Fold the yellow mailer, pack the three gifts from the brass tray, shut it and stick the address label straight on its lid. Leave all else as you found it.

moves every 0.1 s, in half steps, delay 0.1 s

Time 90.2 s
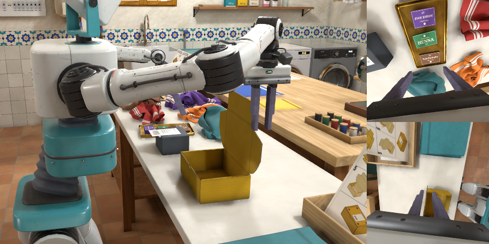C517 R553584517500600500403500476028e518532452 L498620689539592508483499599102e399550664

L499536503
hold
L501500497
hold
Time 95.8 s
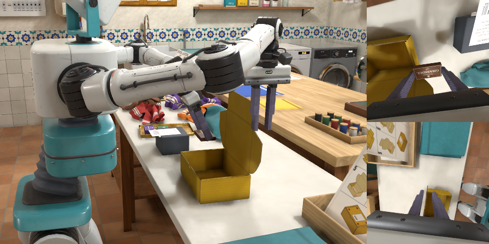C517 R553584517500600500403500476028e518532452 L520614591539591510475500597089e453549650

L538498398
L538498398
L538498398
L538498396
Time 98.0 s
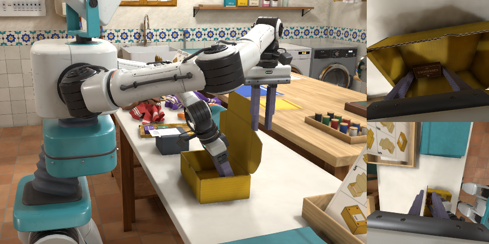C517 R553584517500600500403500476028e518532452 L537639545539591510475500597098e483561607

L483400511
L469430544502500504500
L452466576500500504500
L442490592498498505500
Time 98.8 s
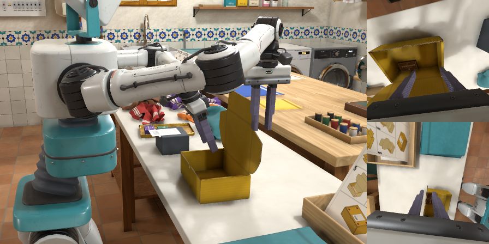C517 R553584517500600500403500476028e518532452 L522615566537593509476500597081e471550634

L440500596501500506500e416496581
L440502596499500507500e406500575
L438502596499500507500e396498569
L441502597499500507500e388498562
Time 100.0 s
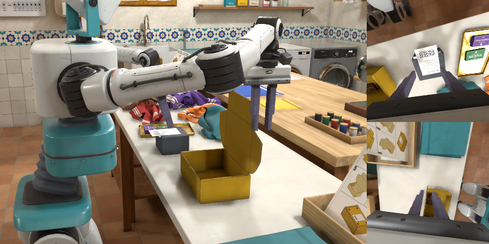C517 R553584517500600500403500476028e518532452 L484615633527596505481500598081e399549664

L454504601500506504500
L454504601500504504500
L454504601500504504500e454504486
L454504601500506504500e464506488
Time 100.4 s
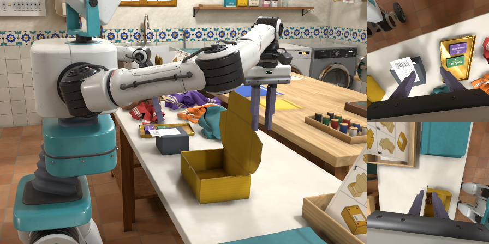C517 R553584517500600500403500476028e518532452 L474616655525597503485500599081e383548660

L456506600502506504500e475504491
L459520592502506504500e484500495
L464538581502504504500e493500499
L475552552
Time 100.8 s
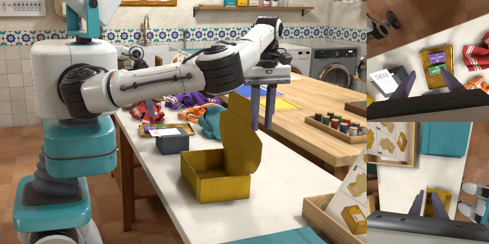C517 R553584517500600500403500476028e518532452 L464618677522598502490500599081e377549657

L488556524501500502500
L498536508
L501512502
hold
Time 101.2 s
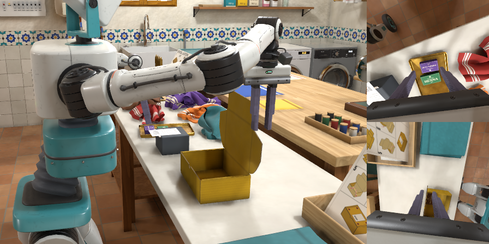C517 R553584517500600500403500476028e518532452 L461628684521598502490500600081e377549658

hold
L506528506500494500500
L510556510500490500500
L508560507
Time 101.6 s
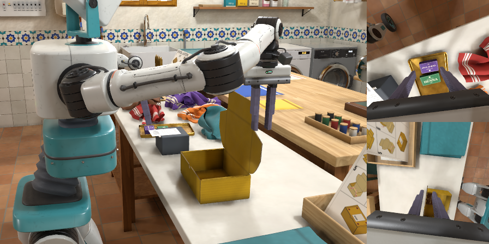C517 R553584517500600500403500476028e518532452 L461631684521598503489500599081e378549658

L504544503
L500522500502498499500
L500508500
hold
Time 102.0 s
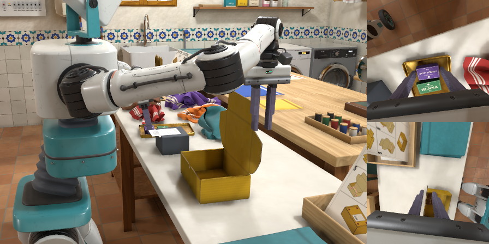C517 R553584517500600500403500476028e518532452 L462641685521598503485500599081e382549660

L500500500500500500493
hold
hold
hold
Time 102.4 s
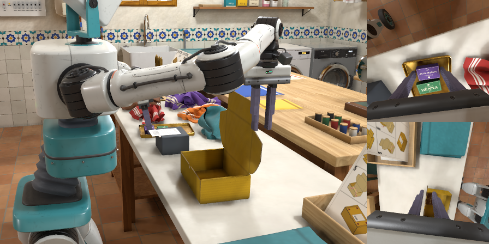C517 R553584517500600500403500476028e518532452 L462641685521598504485499599075e382549660

L500498500500500500493
hold
L501500502500500500493
hold
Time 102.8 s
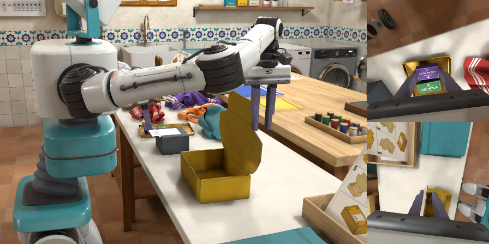C517 R553584517500600500403500476028e518532452 L462641685521598504485499599069e382549659

L500496500500500500493
L500474500
L500448500
L499432498
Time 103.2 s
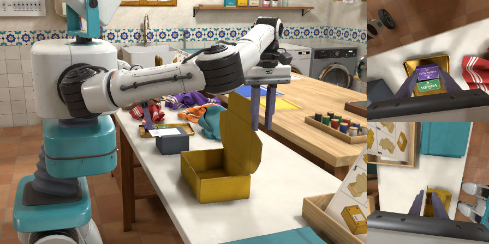C517 R553584517500600500403500476028e518532452 L463637686521598504485499599069e381549659

L499432498
L500456500
hold
hold
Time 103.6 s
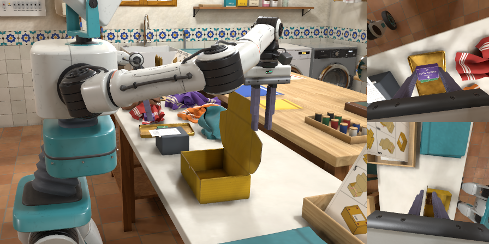C517 R553584517500600500403500476028e518532452 L462626685521598504485499599069e378549658

hold
hold
hold
L507470476
L517442448
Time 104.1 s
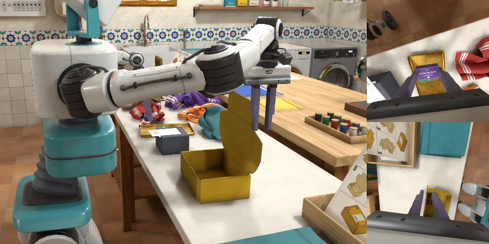C517 R553584517500600500403500476028e518532452 L462626685521598504485499599069e378549658

Re500498500 L526446425e504506503
L534468411498498501500
L539486407498496501500
L540496401
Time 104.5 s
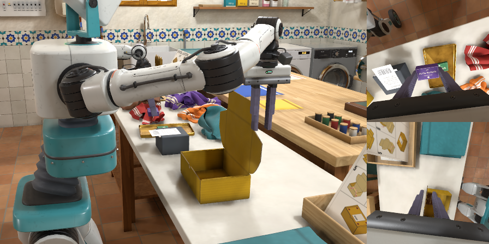C517 R553584517500600500403500476028e518532452 L468616671521598504484499599069e379549659

L540498401499498498500
L540498401499496498500
L540498401
L540498401498498501500
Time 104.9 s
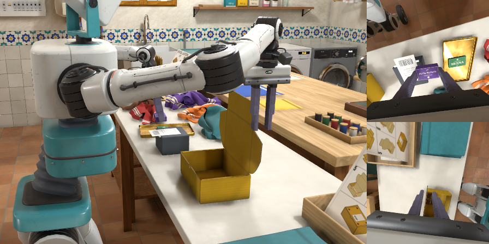C517 R553584517500600500403500476028e518532452 L478615647521598505481499598069e389549662

Re500498500 L540498401498496501500e587494510
L540498401500496500500
L540496401
L538500401497496499500
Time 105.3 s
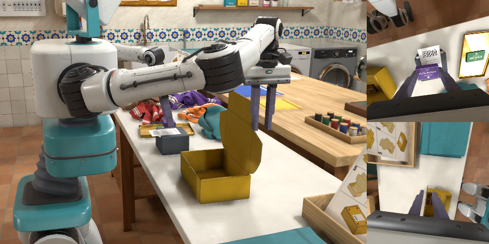C517 R553584517500600500403500476028e517532452 L487615625520598506479499598069e409548664

L541498403
L543498402500498500500e616492470
L546498403500498500500e616488458
L549498406499498498500
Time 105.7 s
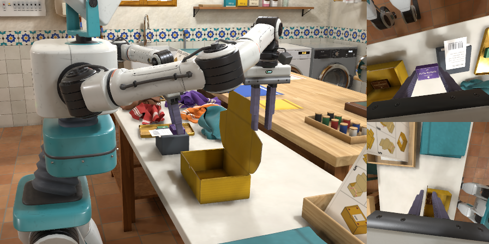C517 R553584517500600500403500476028e517531452 L496614604520598506477499597069e433548660

L551498409
L554498410
L558500410
L559500412
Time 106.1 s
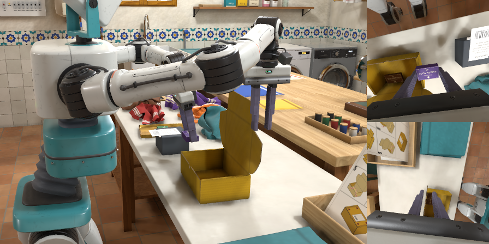C517 R553584517500600500403500476028e517532452 L508614584520598506476499597069e456547648

L559506414
L555520421499500498500
L536552449
L517584477
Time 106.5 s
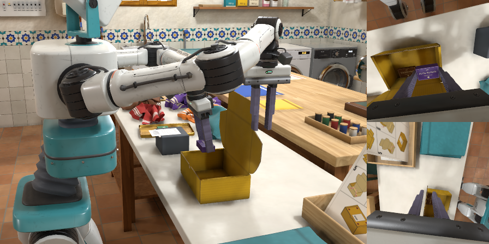C517 R553584517500600500403500476028e517532452 L519616568520598506476499597069e473549631

L504592495e502540492
L501582502
L501564502
L499548503500500500510
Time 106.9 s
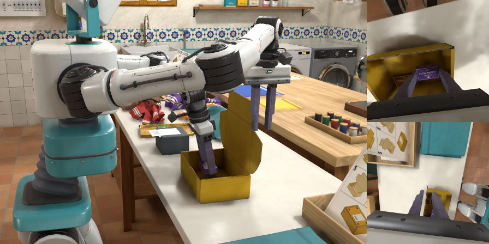C517 R553584517500600500403500476028e517532452 L521636565520598506476499597069e475557627

L498526501500500500509
L498508501
hold
hold
